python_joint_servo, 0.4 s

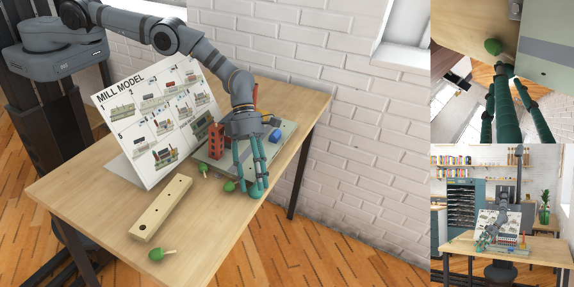R joints -23 10 90 37 133 -50 22, 838 20 35, 50 -50 -71, -50 50 -71, 59. Torso joints 830. Base. Camera 1066 -548 650, -43 67 -61, 84 54 0
arm.servo_j([-0.397, 0.180, 1.565, 0.640, 2.327, -0.880, 0.388])
arm.gripper.move(0.059)
torso.move(0.830)
base.move(0.000, 0.000, 0.000)

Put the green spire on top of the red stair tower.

arm.servo_j([-0.383, 0.163, 1.589, 0.604, 2.341, -0.888, 0.379])
arm.gripper.move(0.052)
